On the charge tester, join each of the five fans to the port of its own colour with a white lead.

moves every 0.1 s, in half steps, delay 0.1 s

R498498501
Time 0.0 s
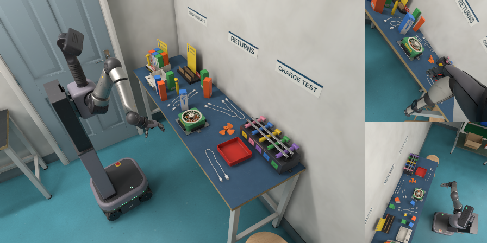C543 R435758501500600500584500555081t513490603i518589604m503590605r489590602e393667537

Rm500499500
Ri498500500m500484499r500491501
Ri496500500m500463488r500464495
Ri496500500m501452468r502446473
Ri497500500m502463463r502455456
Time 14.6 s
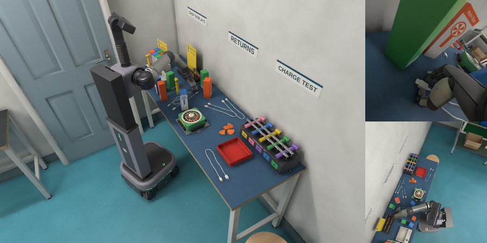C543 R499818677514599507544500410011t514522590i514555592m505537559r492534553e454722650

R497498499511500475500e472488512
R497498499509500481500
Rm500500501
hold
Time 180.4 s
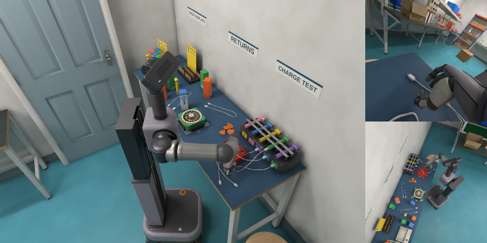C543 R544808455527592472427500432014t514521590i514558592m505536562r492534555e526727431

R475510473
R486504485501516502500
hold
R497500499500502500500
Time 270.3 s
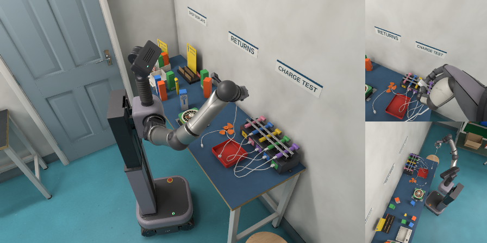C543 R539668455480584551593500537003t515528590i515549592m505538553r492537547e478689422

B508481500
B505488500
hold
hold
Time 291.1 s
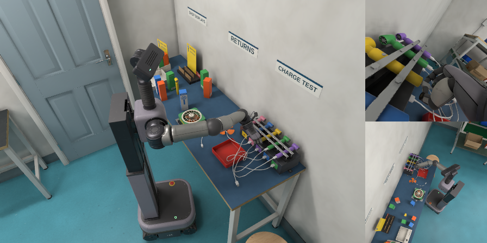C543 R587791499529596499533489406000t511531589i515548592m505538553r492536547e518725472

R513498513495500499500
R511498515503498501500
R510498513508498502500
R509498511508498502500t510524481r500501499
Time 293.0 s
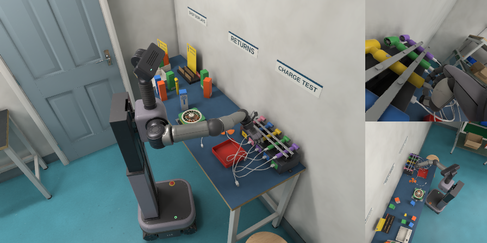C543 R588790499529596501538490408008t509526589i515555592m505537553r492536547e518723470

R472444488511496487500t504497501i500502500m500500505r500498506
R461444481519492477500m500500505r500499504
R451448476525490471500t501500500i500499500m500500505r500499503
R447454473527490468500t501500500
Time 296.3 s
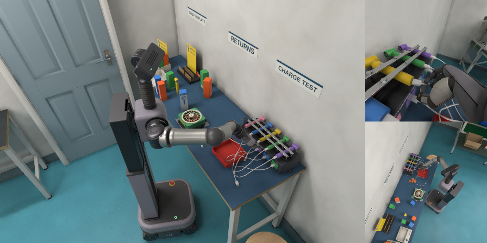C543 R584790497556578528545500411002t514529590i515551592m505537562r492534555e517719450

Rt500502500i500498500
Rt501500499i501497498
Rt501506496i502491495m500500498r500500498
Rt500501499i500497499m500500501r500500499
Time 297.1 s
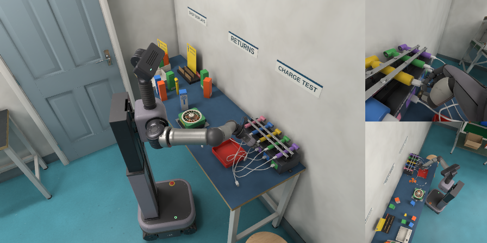C543 R584790497556578528545500411000t515532590i516546591m505536561r492534554e517719450

R504500511
R506498510
R509498511t501499500
R512498512i500499500
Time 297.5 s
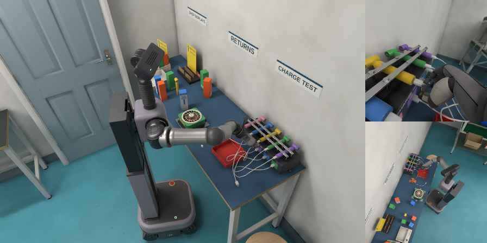C543 R584790497556578528545500411000t513532591i515549592m505537562r492534555e517719451

R514498515t502499500
R516498516
R517498518
R520496518i500499500
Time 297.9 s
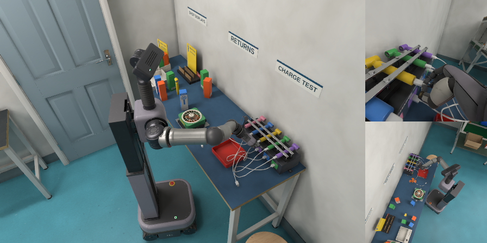C543 R584790498556578528544500410000t513532590i515549591m505537562r492534555e517720452

Rt502503498i501496498m500500499r500500499
R516496516t502507497i501492497m500500497r500500497
R511496510t502511494i502489494
R509498507t503513493i502488494m500500497
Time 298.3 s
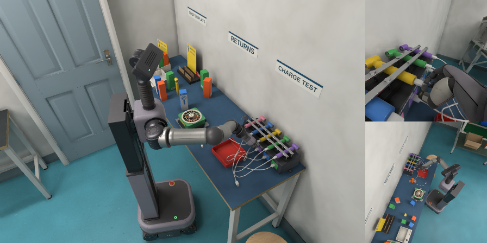C543 R585790498556578528544500410000t514533589i516547589m505537560r492534553e517720453

Rm500500497r500500498
Rt502512493i501489495r500500498
Rt502511494m500500497r500500498
R510498508500498500500t502510494i501491496r500500498
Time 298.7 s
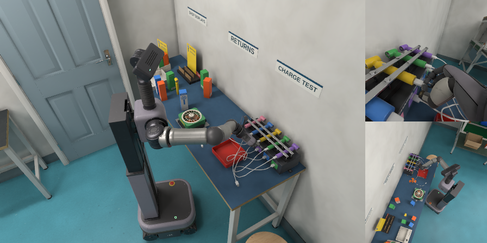C543 R585790498557578528545500410000t513533589i516547589m505537557r492534551e517720452

Rt503509495i502492497m500500498r500500498
Rm500500498
R506498506t502504498i500497499m500500501r500500501
R503496505t500496500i497504501m500500505r500500504
R502498503t499489501i496510502r500500506
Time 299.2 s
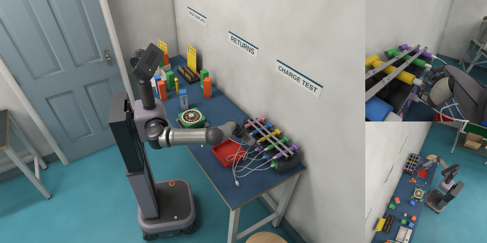C543 R584791498556578528545500410000t515533590i518546590m505537555r492534549e517720452

R497500499t500487502i497512502m500500505
R495500496t500488502i497512502m500500504r500500503
R494496497t500495500i499507501
R491478496t500499499i500501500
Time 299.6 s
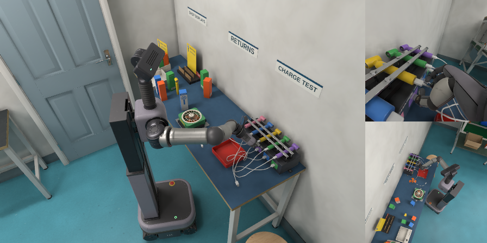C543 R584790498556578528545500411013t514521591i514557591m505536561r492534555e517719451

R485458495
R475436489498500504500t500501500i500498500
R462424483497500506500
R458428480495500507500e479454457
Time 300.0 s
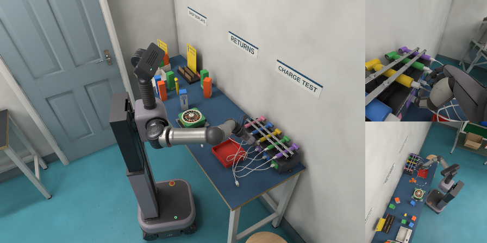C543 R583786497556578528545500411015t514520590i514559591m505536562r492534555e516716449

R461440481497500506500
R474462487
hold
hold
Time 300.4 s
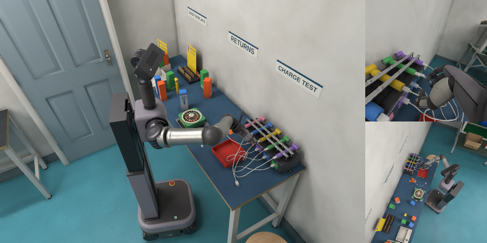C543 R577776493553580527545500411014t514521591i514558592m505536562r492534555e513709442

R497496502498500501500
hold
hold
hold
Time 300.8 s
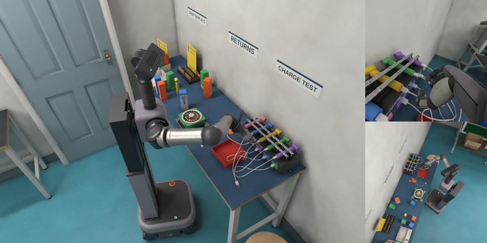C543 R576775493553581526545500411014t514521591i514558592m505536562r492534555e513709442

R488504491499514503500t500498500i500502500
R478510478499528503500
R469516467499542505500
R463518461499546505500
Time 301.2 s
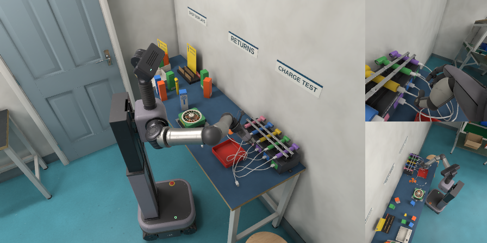C543 R574776491554582522538500407016t514519591i514560592m505536562r492534555e513709442

R462516460497550506500
R462516460497550506500
R462518460497550506500
R463518461500550507500
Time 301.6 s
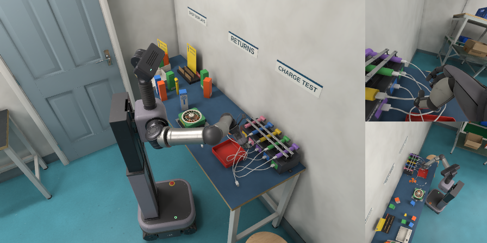C543 R569779484555584507512500401017t514519591i514560592m505536562r492534555e514711444

R465518460500550507500
R465518460501550506500
R465520460501550506500
R468520461501550506500e503506505
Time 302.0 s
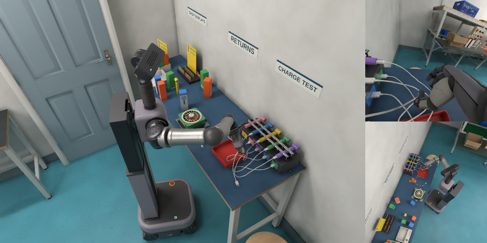C543 R563782477551586492485500401017t514519591i514560592m505536562r492534555e515713445

R469524463502550508500e502500508
R472526463502550508500e503496512
R474528467502550508500e503506510
R476530468501550506500e503514505
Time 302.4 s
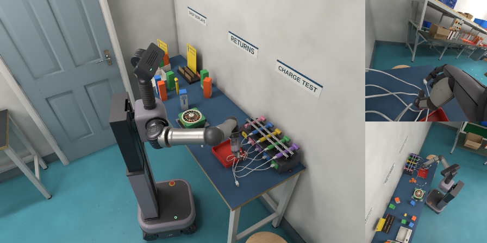C543 R558786470544588480459500409017t514519591i514560592m505536562r492534555e515714446

R479532468503550505500e505520504
R481534467503550505500e503514505
R482538469505548504500
R483540471505548504500
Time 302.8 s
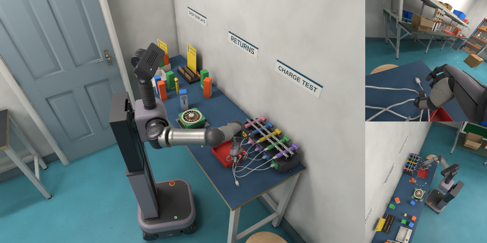C543 R555792465534589471435500424017t514519591i514560592m505536562r492534555e516716447

R484540472505550504500
R486542471505550504500
R486542471505550504500
R486542471506548503500
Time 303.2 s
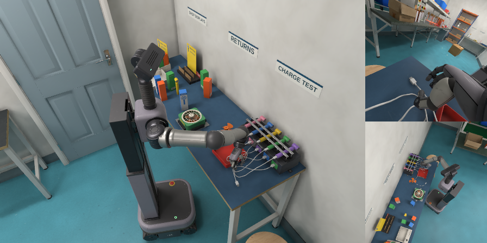C543 R552798460524591465417500444017t514519591i514560592m505536562r492534555e516721446

R486542471506550503500
R487540470506548503500
R487540473505548501500
R488536475505544501500
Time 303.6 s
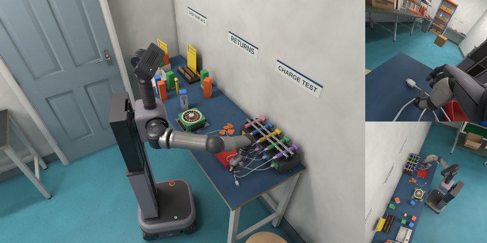C543 R550805455512592464405500468017t514519591i514560592m505536562r492534555e516727445

R490526483504530500500
hold
R496504498502506499500
hold
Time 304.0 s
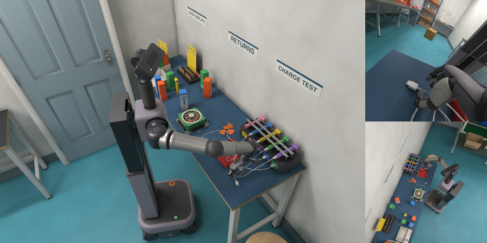C543 R549810452506593465401500484017t514519591i514560592m505536562r492534555e515731443

hold
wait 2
R498510492500494500500
R497522483500490500500
R499532478498488501500
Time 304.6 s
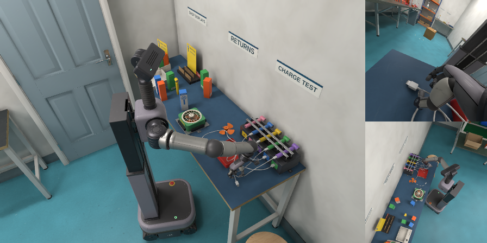C543 R549810452506593465401500484017t514519591i514560592m505536562r492534555e515731442

R499536478498488501500
R498534485
R499530494500494500500
R499520498
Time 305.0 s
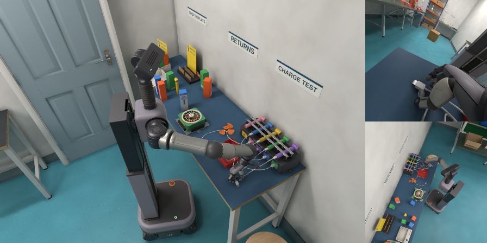C543 R549816448508593465402499478017t514519591i514560592m505536562r492534555e515734443

hold
R498502501
hold
hold
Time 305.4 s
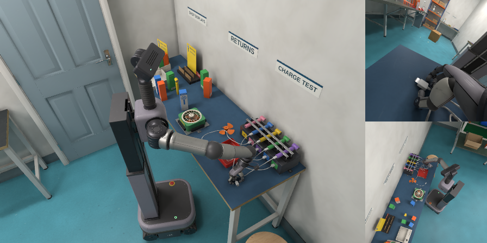C543 R549818448508593465403500476017t514519590i514560591m505536562r492534555e515736443

R498498501t500505500i500495500
hold
hold
Ri501495500
R498496501i501495500
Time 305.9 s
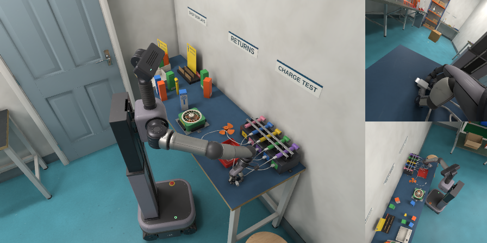C543 R549818448508593465403500476011t515523590i514555591m505536562r492534555e515736443

Rt500502500
Rt500503500i500495500
Rt500503500i500497500
Rt500501499i500498499
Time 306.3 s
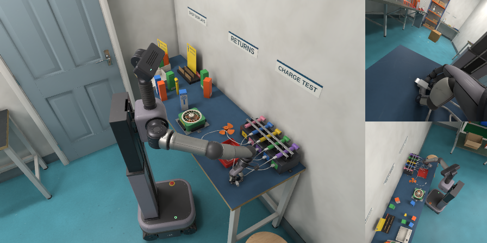C543 R549818448508593465403500477006t514525590i515551592m505536562r492534555e515735443

Rt500503498i501496498m500500497r500500498
hold
Rt501504499i501495498r500500497
Rm500500497
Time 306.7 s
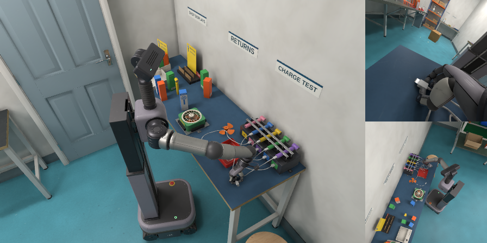C543 R549818448508593465403500477005t514525590i515550592m506536560r492534554e515735443

Rr500500498
R498488501t500507497i501493496m500500497r500500498
R498466501t501511495i502490494m500500497r500500498
R498444508500496500500i502489494r500500498
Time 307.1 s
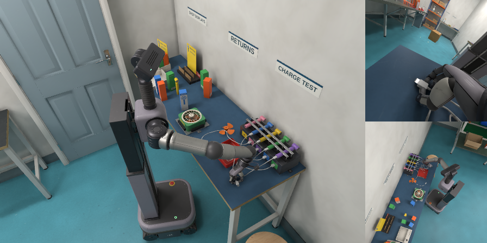C543 R549818448508593465403500477005t515525590i515550592m506537557r492534552e515735443

R496426521500486500500t501512495m500500498r500500498
R494426538500474500500m500501498r500500498
R492436553500462500500r500501498
R491450563500454500500i502488494m500501498
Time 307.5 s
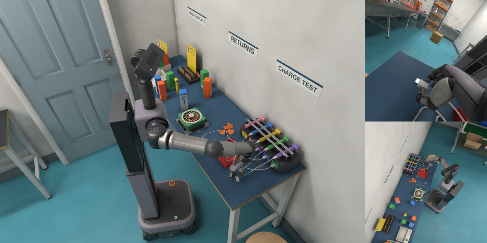C543 R549808450510593466404500471005t515526590i515550592m506537555r492534549e515728441

R489458569500450500500
R489462569500448500500
R490462571500448500500r500501499
R490462571500448500500
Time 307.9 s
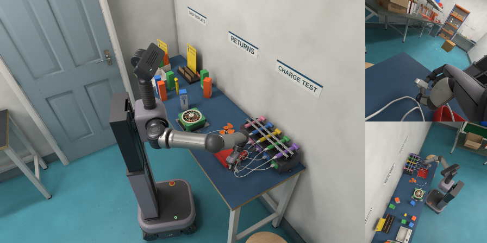C543 R548801460519593470415500447005t515526591i515550592m506538553r492535548e515722443

R490462571500448500500
R492466570500448500500
R492468570500448500500
R495472570500448500500
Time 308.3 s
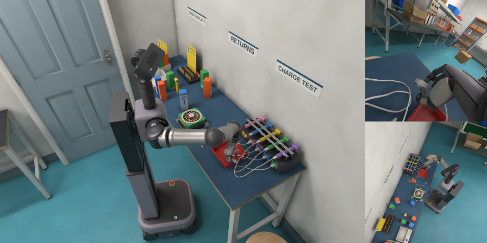C543 R547795471526594476433500425005t515526591i515550592m506538553r492536547e516717448

R498478571500450500500
R500482574500450500500
R504486574499448498500
R504492574499448498500
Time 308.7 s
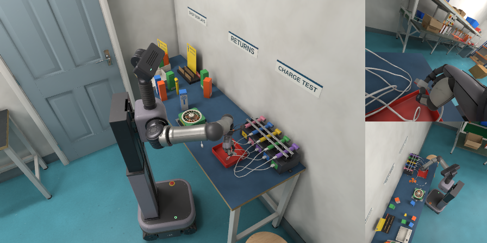C543 R547791483532593485457500410005t515526591i515550592m506538553r492536547e517713454

R507496575499448498500
R507500575500448500500
R510502576500448500500
R510506576500448500500
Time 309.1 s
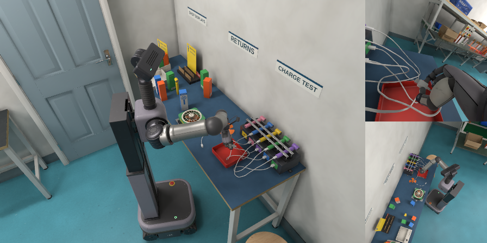C543 R548791494536593494484500401005t515526591i515550592m506538553r492536547e517712462

R512506576500448500500e500506535
R512508576500448500500
R512508576500448500500
R519516577501450497500
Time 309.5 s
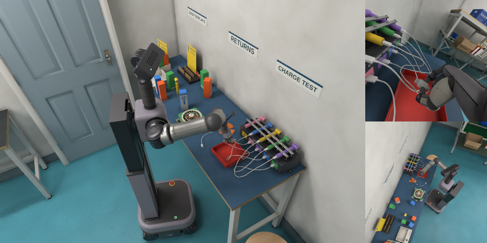C543 R550792507535593504513499401005t515526591i515550592m506538553r492536547e517713468

R530526580501452497500
R544544574502460499500
R557558562500474500500
R561564548
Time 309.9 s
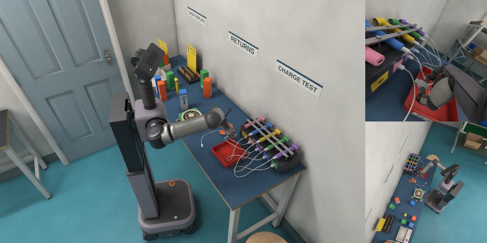C543 R554795519534593513538499407005t515526591i515550592m506538553r492536547e516715474

R558560536
R548550527
R540540521
R528528516
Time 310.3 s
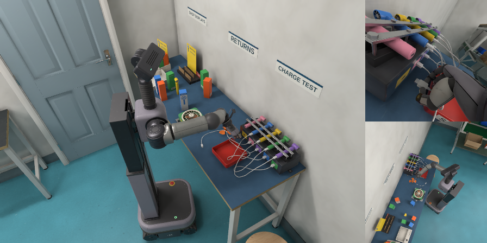C543 R564805526532593515543499410005t515526591i515550592m506538553r492536547e516725482

R517516509
hold
hold
hold
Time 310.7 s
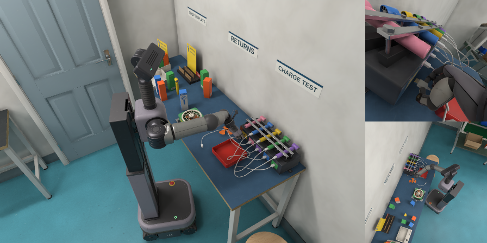C543 R567809528533593515543499410005t515526591i515550592m506538553r492536547e514730485

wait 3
R499498503499498491500
R502498503499498482500
R503500505
R505500504
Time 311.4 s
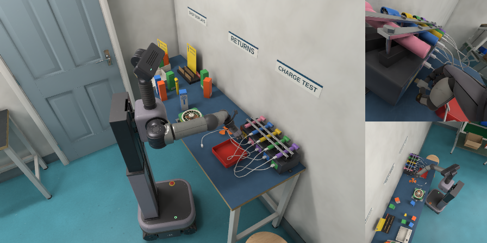C543 R568809528536592515544498410005t515526591i515550592m506538553r492536547e514730486

R505498504500500496500i503488492
R504498502
R504498502
R504500502
